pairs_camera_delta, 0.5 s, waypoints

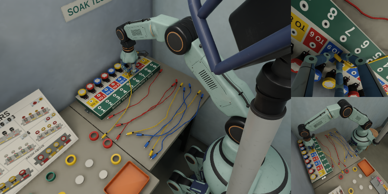R -82 -150 1088, 3 63 78, -51 68 -53, 18, tips 0 -25 147, 11 6 147, -12 6 147. Base. Camera 781, -3 -65 -76

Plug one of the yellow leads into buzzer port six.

position x=+0 y=+1 z=+1 rotation rx=-0.1 ry=+0.0 rz=+0.0 grip=-16 thumb thumb_x=+0 thumb_y=+4 thumb_z=-2 index index_x=-9 index_y=-5 index_z=-5 middle middle_x=+9 middle_y=-3 middle_z=-3 | base forward=+0 left=+0 turn_left=+0.0
